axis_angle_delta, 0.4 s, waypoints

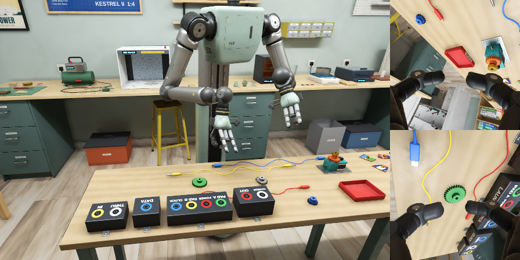R 406 -292 138, 25 -24 -94, 97 -1 26, 25, tips 0 -23 129, 23 99 132, 0 20 131, -23 99 132. L 532 44 231, 56 4 -83, -47 84 -28, 25, tips 0 22 129, 23 -99 132, 0 -20 131, -23 -102 130. Base. Camera 1125 -784 631, -80 42 -43, 46 89 0

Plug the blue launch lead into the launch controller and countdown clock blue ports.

right position: -2.9 4.6 -2.6; rotation: 0.20 0.49 -0.85 14.6; gripper: 2.4; thumb: 0.0 0.0 0.0; index: 0.0 0.4 -0.4; middle: 0.0 0.0 0.0; ring: 0.0 0.4 -0.4
left position: -1.6 5.4 -7.7; rotation: -0.15 0.50 0.85 26.7; gripper: 2.4; thumb: 0.0 0.0 0.0; index: 0.0 -0.4 -0.4; middle: 0.0 0.0 0.0; ring: 0.0 -0.1 -0.1
